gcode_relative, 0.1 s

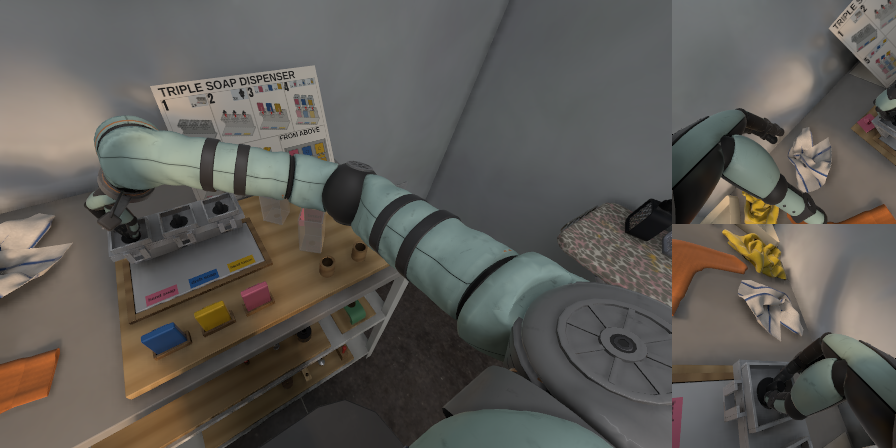R 570 96 988, 1 3 -100, 71 71 3, 3, tips 13 29 104, 13 50 105, 5 38 53. L 498 264 1241, 0 0 -100, -100 0 0, 81, tips 13 10 103, 18 -89 104, 3 -90 105. Base. Head -31 41. Camera 130 -42 1369, 55 -39 -74, -51 -86 7

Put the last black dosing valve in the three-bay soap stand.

T1 G91 G1 X-0.5 Y-0.4 Z0.3 A0.0 B0.0 C0.0 S0.4
